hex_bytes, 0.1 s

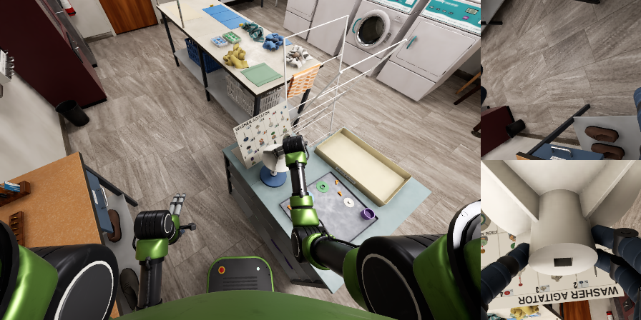R 211 762 551, -25 88 40, -86 -2 -51, 48, tips 0 -32 145, 12 33 146, -12 32 146. L -233 722 208, -1 77 64, 1 64 -77, 126, tips 0 75 145, 12 -74 147, -12 -74 147. Base. Camera 1050, 0 84 54, 100 0 0

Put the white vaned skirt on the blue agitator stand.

8617FB8BC800800800BD2800800800800800800800800800800800800800800800000800800800800800800800800800800800800
